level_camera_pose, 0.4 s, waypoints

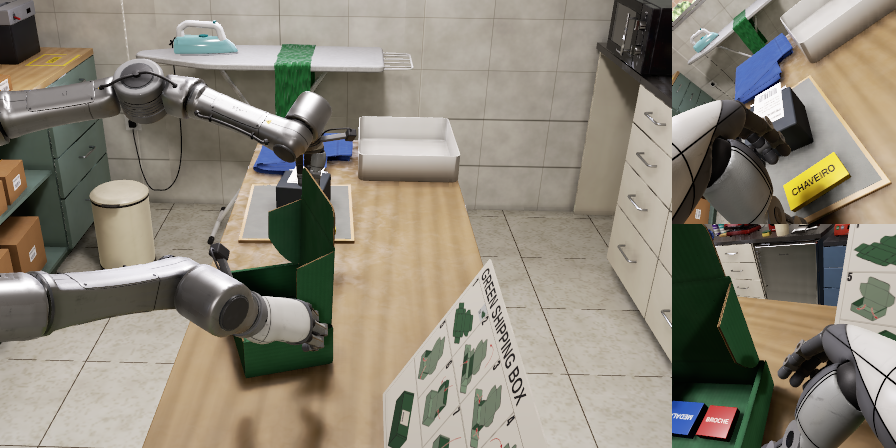R -85 665 973, -18 74 64, 98 11 15, 69, tips 12 8 134, 25 93 135, 6 93 135, -11 94 132. L -44 654 1513, 0 100 0, 8 0 -100, 66, tips 12 -10 134, 25 -92 135, 6 -92 135, -11 -92 132. Base. Camera 792, 0 44 90, 100 -1 0
R479666493482574564598511515069t500500500i500500500m500500500r500500500 L489664628500600500508500400066t500500500i500500500m500500500r500500500 B500500500

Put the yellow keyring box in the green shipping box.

L489674638500600500509500400065t500499500i500501500
